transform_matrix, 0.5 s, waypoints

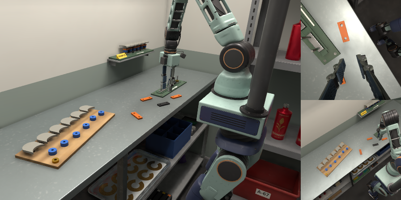R 405 -201 84, 1 1 -100, -94 33 0, 36. Base. Camera -156 963 531, 46 -80 -38, -86 -51 6
matrix: -0.332 -0.943 0.006 0.405 -0.943 0.332 0.006 -0.201 -0.008 -0.004 -1.000 0.084; gripper: 0.036
base: 0.000 0.000 0.000

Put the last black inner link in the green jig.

matrix: -0.404 -0.915 0.002 0.385 -0.915 0.404 -0.001 -0.140 0.001 -0.002 -1.000 0.050
